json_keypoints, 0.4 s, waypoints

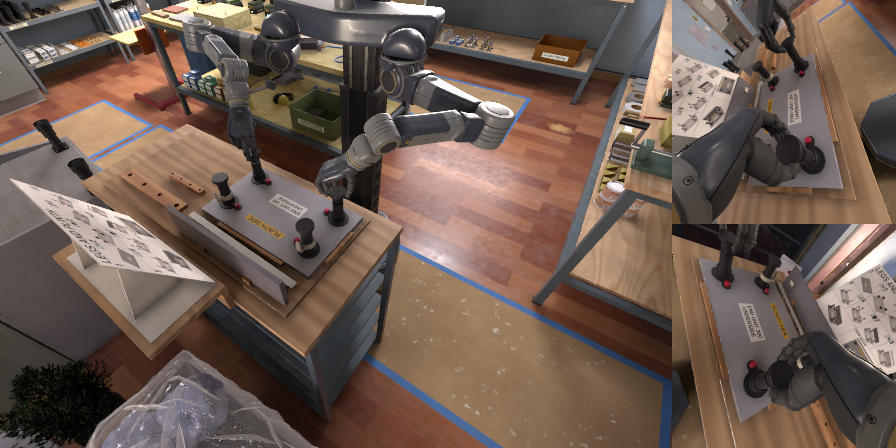R 385 -152 1000, 0 0 -100, 83 56 0, 41, tips 15 17 124, 24 72 126, 6 74 126, -10 42 56, -22 42 51. L 433 177 1000, 0 -1 -100, -23 97 0, 41, tips 15 -18 124, 24 -74 126, 7 -73 125, -10 -41 57, -22 -41 51. Base. Camera 1001 509 1605, -57 -34 -75, -48 88 -4
{"right": {"points": [385.0, -151.9, 1120.1, 359.6, -169.4, 1000.1, 410.0, -134.9, 1000.0], "thumb": [14.8, 17.2, 124.2], "index": [23.7, 72.4, 125.6], "middle": [6.2, 74.0, 125.7], "ring": [-10.3, 42.1, 56.1], "little": [-21.9, 41.8, 51.3]}, "left": {"points": [432.9, 177.7, 1120.3, 425.6, 206.7, 1000.2, 439.6, 147.4, 1000.5], "thumb": [15.3, -17.6, 124.2], "index": [23.9, -74.4, 125.8], "middle": [6.6, -72.7, 125.1], "ring": [-10.2, -41.5, 56.7], "little": [-21.6, -41.0, 51.4]}, "base": [0.0, 0.0, 0.000]}

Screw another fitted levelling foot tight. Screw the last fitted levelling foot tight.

{"right": {"points": [387.4, -153.7, 1119.2, 363.9, -150.9, 999.3, 410.0, -156.5, 999.2], "thumb": [16.3, 32.3, 121.6], "index": [22.7, 65.9, 124.4], "middle": [5.7, 66.2, 123.3], "ring": [-10.1, 41.9, 56.3], "little": [-21.3, 41.0, 52.0]}, "left": {"points": [432.5, 175.7, 1119.7, 442.1, 196.7, 999.7, 422.3, 154.7, 999.7], "thumb": [15.5, -32.0, 122.1], "index": [22.9, -65.3, 124.3], "middle": [6.4, -66.5, 123.2], "ring": [-10.3, -42.6, 56.1], "little": [-21.6, -42.0, 50.4]}, "base": [0.1, 0.0, 0.000]}
